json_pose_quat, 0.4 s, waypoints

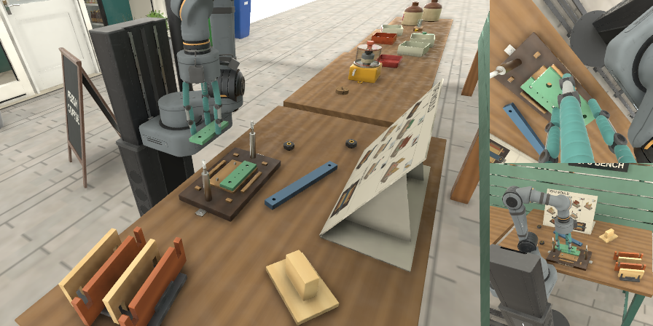R 252 -104 162, 0 -2 -100, -100 -4 0, 60. Base. Camera 746 -681 546, -45 69 -56, 85 52 -4
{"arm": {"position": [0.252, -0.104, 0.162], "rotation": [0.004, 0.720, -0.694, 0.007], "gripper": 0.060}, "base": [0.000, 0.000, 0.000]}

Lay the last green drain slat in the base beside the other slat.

{"arm": {"position": [0.281, -0.105, 0.101], "rotation": [0.001, 0.710, -0.704, 0.003], "gripper": 0.050}}
